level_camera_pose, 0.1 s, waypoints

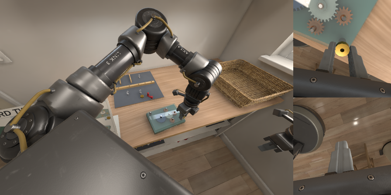R 472 431 106, 0 100 0, 99 0 17, 0. L 206 483 284, 0 100 0, 83 0 56, 24. Base. Head 33 49. Camera 1391, 0 75 66, 100 0 0
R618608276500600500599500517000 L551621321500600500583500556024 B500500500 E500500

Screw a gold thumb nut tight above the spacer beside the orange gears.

L551621321500600500596500528013 B500500499
